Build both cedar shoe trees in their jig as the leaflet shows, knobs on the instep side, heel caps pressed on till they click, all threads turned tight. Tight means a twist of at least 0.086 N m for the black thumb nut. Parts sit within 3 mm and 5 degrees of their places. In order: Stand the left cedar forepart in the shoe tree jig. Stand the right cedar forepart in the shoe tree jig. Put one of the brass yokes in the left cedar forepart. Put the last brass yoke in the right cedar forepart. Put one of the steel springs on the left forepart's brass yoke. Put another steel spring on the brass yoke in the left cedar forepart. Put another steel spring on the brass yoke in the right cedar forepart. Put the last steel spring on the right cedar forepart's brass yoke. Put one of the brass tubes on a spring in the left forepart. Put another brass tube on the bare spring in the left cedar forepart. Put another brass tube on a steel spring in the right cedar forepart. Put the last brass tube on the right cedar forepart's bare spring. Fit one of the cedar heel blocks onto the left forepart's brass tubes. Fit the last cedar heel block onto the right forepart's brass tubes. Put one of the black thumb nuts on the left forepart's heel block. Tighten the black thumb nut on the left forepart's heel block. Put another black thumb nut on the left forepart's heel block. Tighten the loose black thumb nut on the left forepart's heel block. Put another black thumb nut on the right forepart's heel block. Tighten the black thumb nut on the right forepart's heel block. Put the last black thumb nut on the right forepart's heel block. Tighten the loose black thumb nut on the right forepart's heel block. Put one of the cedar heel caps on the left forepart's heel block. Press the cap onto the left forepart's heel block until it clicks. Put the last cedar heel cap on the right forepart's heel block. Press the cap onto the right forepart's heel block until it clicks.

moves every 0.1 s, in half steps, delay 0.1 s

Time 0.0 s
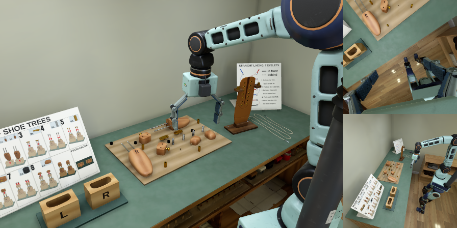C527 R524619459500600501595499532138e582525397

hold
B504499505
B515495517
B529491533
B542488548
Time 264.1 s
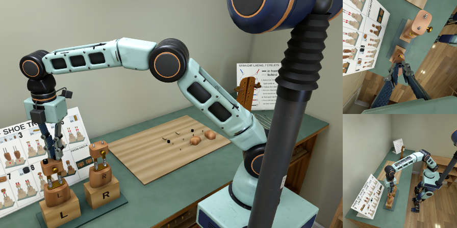C527 R413631432500600500591500460013e500552420

R500502500501602498507
R500502500500562500500
R502502501500522500500
R500500500
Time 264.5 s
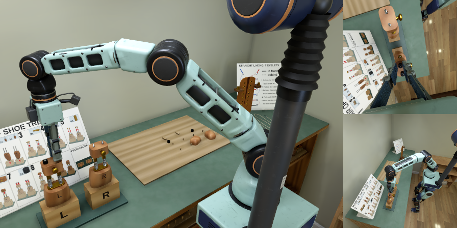C527 R413632432500600500561500421020e500552418

R498498499500492500500
R498492499500452500500
R500488500500410500500
R502490501499392502500
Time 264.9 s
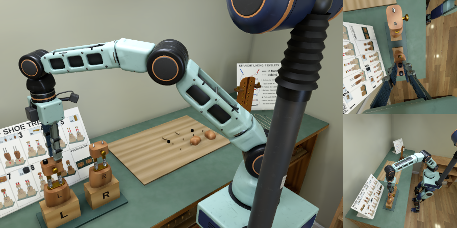C527 R413630432501600500584500446020e500552419

R500494500499388502500
R500498500502390501500
R498500499502388501500
R500500500499390502500
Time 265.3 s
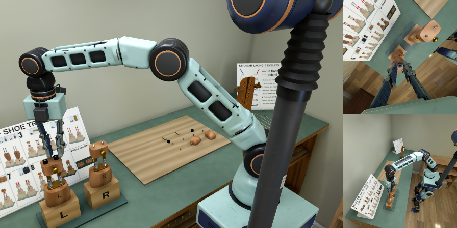C527 R413630432500600501596500528020e501552423

R502500501500390500500
R500500500500390500500
R498500499500388500500
R499500502500390500500
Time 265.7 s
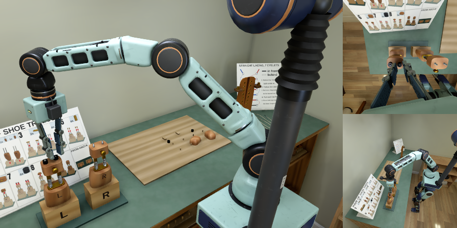C527 R413630432500600500542500591020e501553427

R502500501500390500500
R500500500499388502500
R501500498499390502500
R500500500500390500500
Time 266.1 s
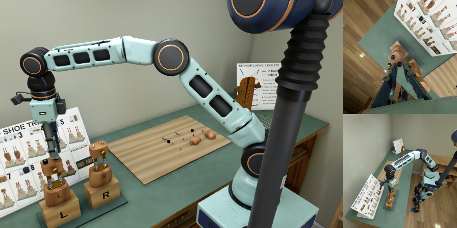C527 R413630432500600500461500592020e502553432

R500500500502388501500
R500500500500388500500
R500500500500390500500
R500502500499390502500
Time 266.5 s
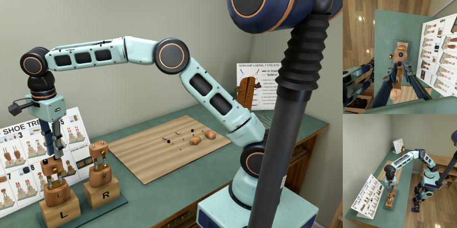C527 R413630432500600500409500541020e501554435

R500500500499390502500
R500500500502388501500
R498500499502388501500e498514523
R500502500500390500500
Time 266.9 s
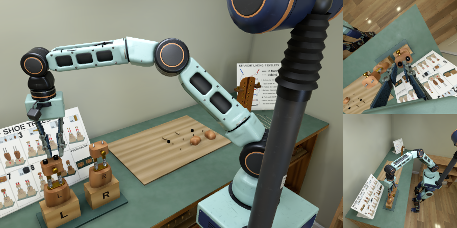C527 R413630432500600500409500459020e501556438

R502504501499390502500
R500508500499388502500
R500510500500396500491
R500508500500436500500
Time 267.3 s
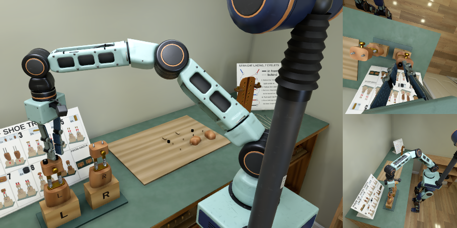C527 R413631432500600500478500402019e500560444

hold
hold
hold
hold
R500500500500546500500
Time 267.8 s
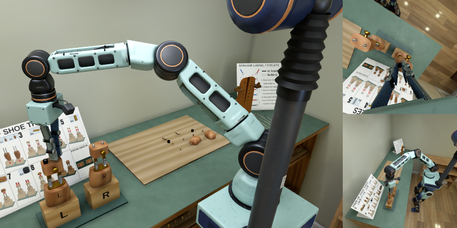C527 R413632432500600500487500401014e501560445

R500500500500594500500
R501500498501610498500
R500500500500610497500
R500500500500612500500
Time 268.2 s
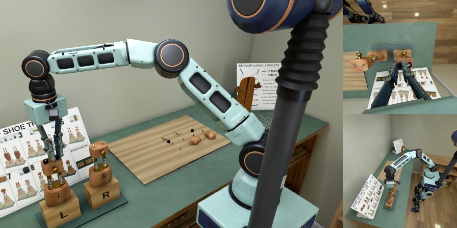C527 R413632432500600500422500437014e501558441

R500500500500612500500
R500500500501612498500
R498500499500610497500
R500500500500610500500
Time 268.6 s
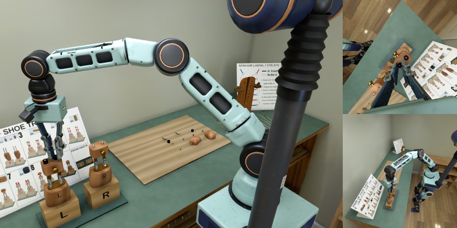C527 R413632432500600500401500517013e501556436

R502500501500612500500
R500500500500612500500
R499500502501612498500
R500500500500610497500
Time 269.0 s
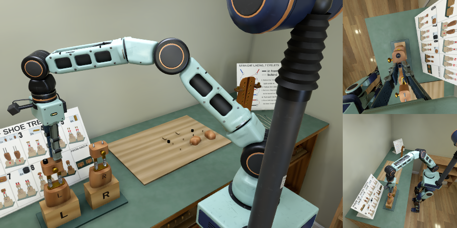C527 R413632432499600500439499579013e502554433

R500500500498610499500
R500502500500610500500e501496488
R500502500501610498500
R502502501501612498500
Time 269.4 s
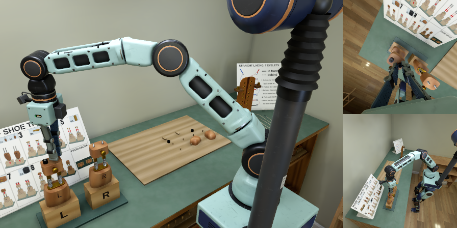C527 R413632432500600500518500598013e501553429

R500502500500610500500
R500502500500612500500
R499502502498612499500
R499502502500612497500
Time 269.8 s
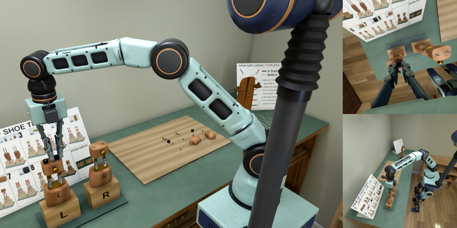C527 R413632432500600500591500542013e501552424

R499502502501610498500
R500502500501612498500
R500502500500610500500
R500502500500612500500
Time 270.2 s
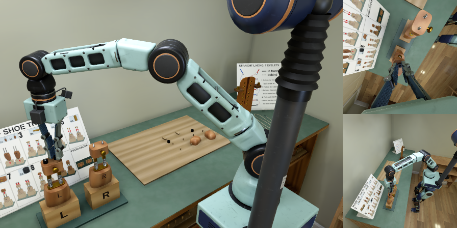C527 R413632432500600500592500460013e500553420

R500502500501602498507
R500502500501564498500
R500500500500524500500
hold
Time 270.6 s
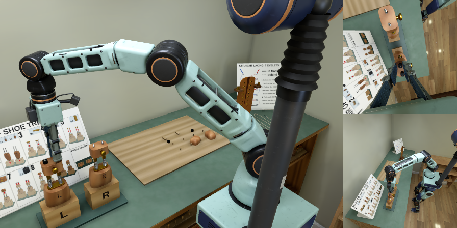C527 R413632432500600500562500421021e499553417

R500498500500492500500
R500494500500452500500
R500488500500410500500
R500488500499392502500
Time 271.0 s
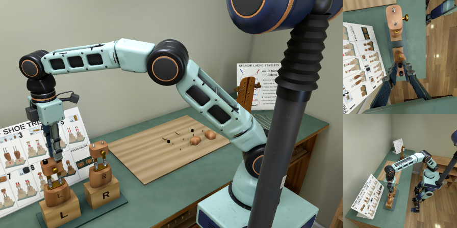C527 R413630432501600500584500446020e500553419

R499496502499388502500
R500500500502388501500
R500500500502388501500
R500498500499390502500
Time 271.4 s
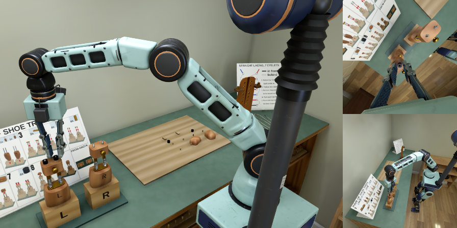C527 R413630432500600501596500528020e501552423

R500500500499390502500
R500502500500388500500
R500500500500390500500
R500500500500388500500
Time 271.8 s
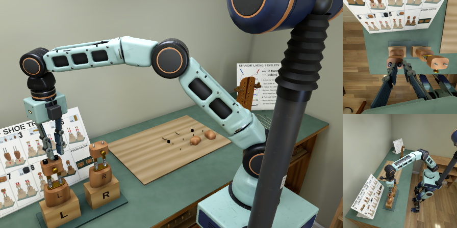C527 R413630432500600500542500591021e501553427

R500500500500390500500
R500500500500390500500
R500500500499390502500
R500500500499390502500
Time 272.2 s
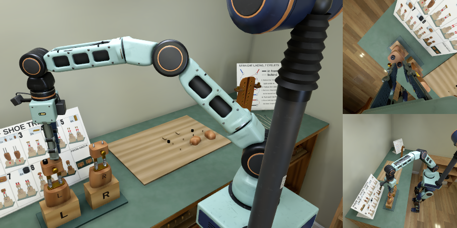C527 R413630432500600500461500592020e501554431

R500500500502390501500
R498500499502388501500
R501500498500388500500
R500500500500388500500
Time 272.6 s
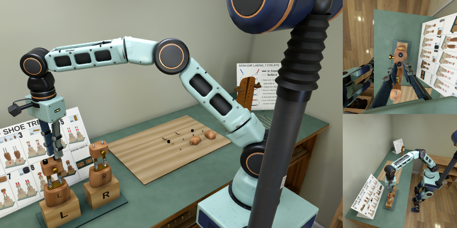C527 R413630432500600500409500541020e501554434

R500500500499390502500
R500500500499390502500
R502500501500388500500e498514526
R500502500500388500500
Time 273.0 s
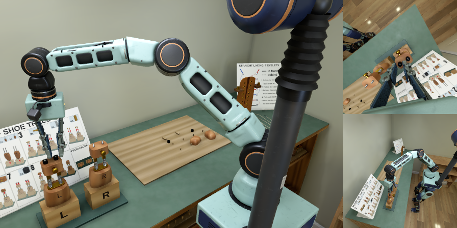C527 R413630432500600500413500450020e501557440

R498504499499388502500
R500508500499388502500
R500510500502396501491
R500508500502438501500
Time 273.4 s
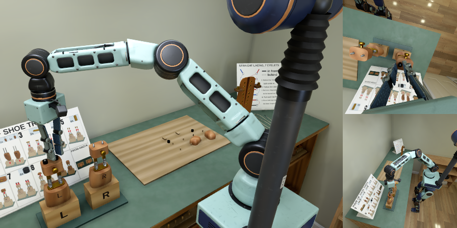C527 R413631432500600500478500402018e501560444

R501502498500478500500
hold
hold
R499500502500500500497
hold
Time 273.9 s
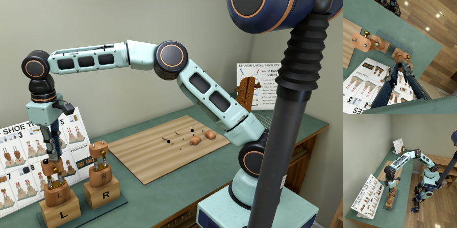C527 R413632432500600500488500401014e501560445

R500500500
hold
R500500500500508500500
R500500500500548500500
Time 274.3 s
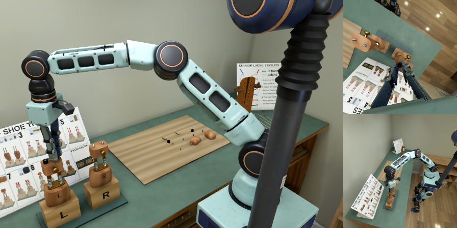C527 R413632432500600500486500401014e501560444

R500500500500590500500
R501502498500608500500
R500502500498610499500
R499502502500612497500
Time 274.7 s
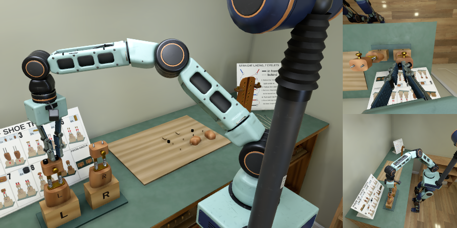C527 R413632432499600500429499429014e501558442

R500502500500612497500
R500502500501610498500
R500502500501610498500
R500502500500612500500
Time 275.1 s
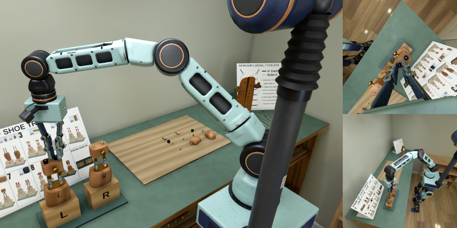C527 R413632432500600500402500517014e501555436

R500502500500610500500
R500502500500610500500
R499502502500612497500
R500502500500612497500
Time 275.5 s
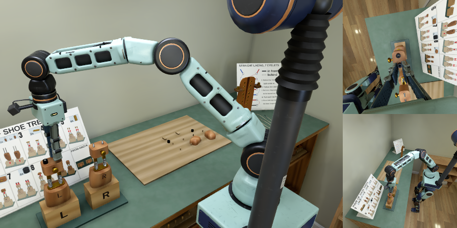C527 R413632432500600500447500585014e501554432

R500502500500610500500e498496489
R500502500500610500500
R499502502501610498500
R497502500501612498500
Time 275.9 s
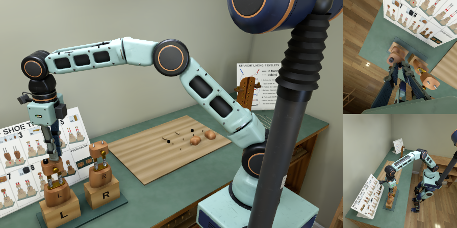C527 R413632432500600500518500598014e501553430

R500502500500612500500
R502502501500612500500
R500502503498612499500
R499502502498610499500
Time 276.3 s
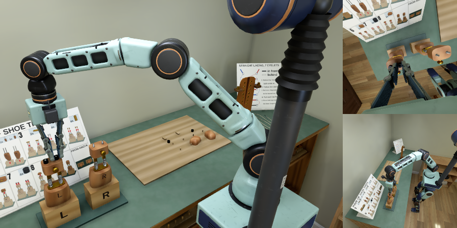C527 R413632432500600500586500551014e501552425

R500502500501610498500
R500502500501612498500
R500502500501610498500
R499502502500612500500
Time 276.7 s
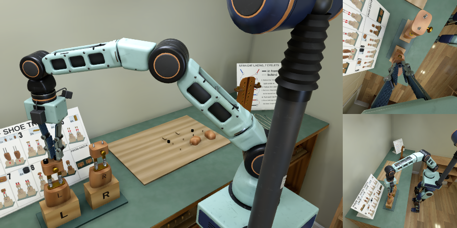C527 R413632432500600500592500460014e500552420

R500502500500604500507
R500502500500564500500
hold
hold
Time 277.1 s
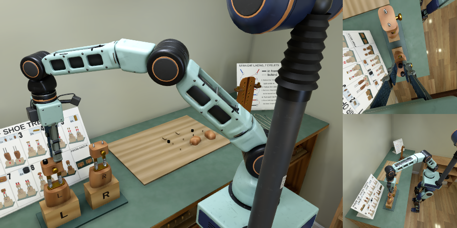C527 R413632432500600500561500421021e500552417

R498498499500492500500
R498492499500452500500
R500488500500410500500
R502490501500392500500
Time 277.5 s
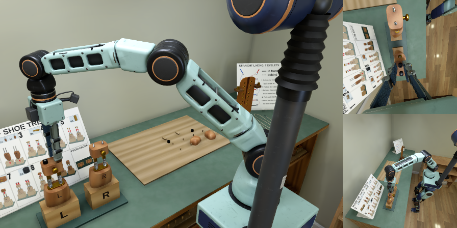C527 R413631432500600500585500447021e500552419

R502496501500390500500
R500500500499390502500
R498500499499388502500
R500500500502390501500
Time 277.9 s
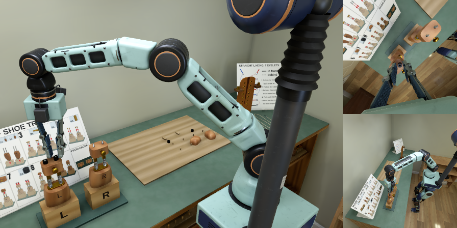C527 R413630432500600500599500517021e500552422

R500500500502388501500
R500500500500388500500
R500500500500388500500
R500500500499388502500
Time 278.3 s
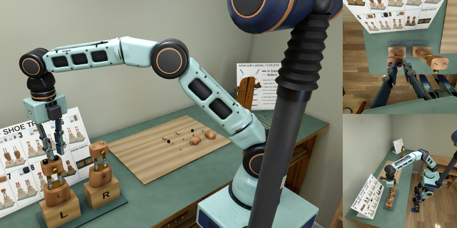C527 R413630432500600501542499591021e501553427

R501500498499390502500
R500500500500390500500
R500502500500390500500
R500500500500390500500
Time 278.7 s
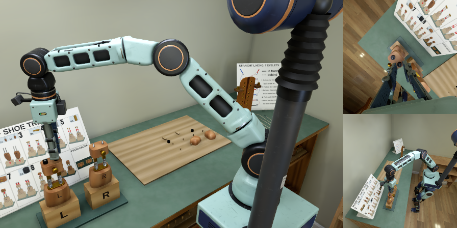C527 R413630432500600500460500592021e501553431

R500498500502390501500
R500500500500388503500
R500502500500390500500
R500500500500390500500
